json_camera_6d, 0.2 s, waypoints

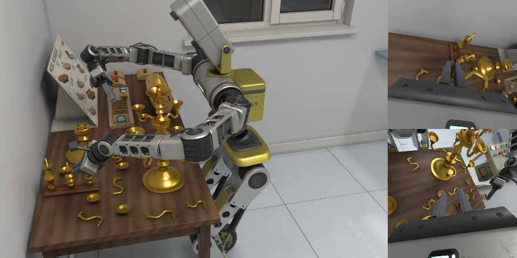R -320 -121 1581, 48 86 -17, -10 -14 -99, 28. L -399 138 1362, -67 43 60, 10 -75 66, 9. Base. Camera 1743, -1 -87 -50
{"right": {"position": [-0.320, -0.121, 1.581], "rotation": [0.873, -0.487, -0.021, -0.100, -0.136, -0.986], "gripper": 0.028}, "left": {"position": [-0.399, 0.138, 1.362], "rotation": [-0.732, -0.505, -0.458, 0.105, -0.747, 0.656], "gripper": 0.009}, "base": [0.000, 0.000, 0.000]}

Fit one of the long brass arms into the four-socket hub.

{"right": {"position": [-0.320, -0.122, 1.581], "rotation": [0.876, -0.482, -0.029, -0.105, -0.130, -0.986], "gripper": 0.028}, "left": {"position": [-0.379, 0.059, 1.398], "rotation": [-0.673, -0.616, -0.409, 0.440, -0.778, 0.448], "gripper": 0.000}, "base": [0.000, 0.000, 0.000]}
